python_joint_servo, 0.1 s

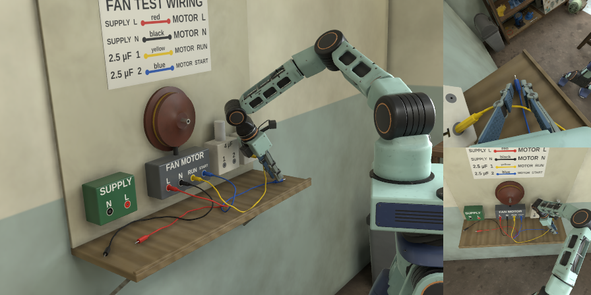R joints 62 65 51 89 -80 82 151, 416 -388 37, -34 -42 -84, -72 69 -5, 22. Torso joints 405. Camera 96 1273 588, 28 -92 -26, -96 -28 -5
arm.servo_j([1.079, 1.134, 0.890, 1.549, -1.398, 1.431, 2.629])
arm.gripper.move(0.022)
torso.move(0.405)

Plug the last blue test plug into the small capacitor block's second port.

arm.servo_j([1.079, 1.151, 0.877, 1.539, -1.402, 1.418, 2.613])
